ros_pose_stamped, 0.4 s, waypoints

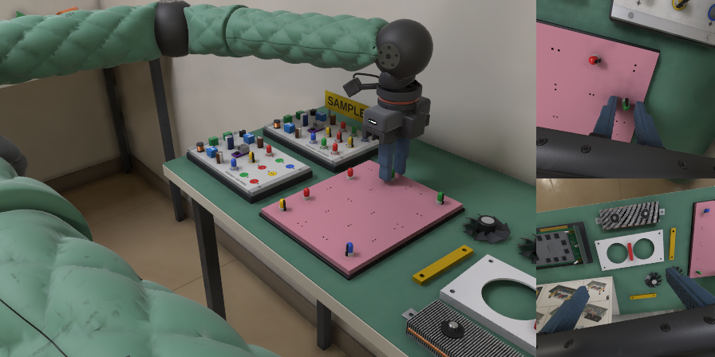R 560 -624 247, 0 0 -100, 0 100 0, 110. L 708 -287 20, 0 0 -100, 99 -10 0, 25. Base. Camera 47 -723 459, 57 65 -50, 73 -68 -5
right_pose: {position: {x: 0.5596, y: -0.6242, z: 0.2468}, orientation: {x: 0.000, y: -1.000, z: -0.001, w: 0.001}}
right_gripper: {position: 0.1100}
left_pose: {position: {x: 0.7082, y: -0.2868, z: 0.0202}, orientation: {x: 0.742, y: 0.670, z: 0.002, w: 0.000}}
left_gripper: {position: 0.0253}
base: {forward: 0.0000, left: 0.0000, turn_left: 0.000}

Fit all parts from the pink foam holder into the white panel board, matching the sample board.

right_pose: {position: {x: 0.5596, y: -0.6241, z: 0.2468}, orientation: {x: 0.000, y: -1.000, z: -0.001, w: 0.001}}
left_pose: {position: {x: 0.7089, y: -0.2868, z: 0.0211}, orientation: {x: 0.742, y: 0.670, z: 0.002, w: 0.000}}
left_gripper: {position: 0.0003}
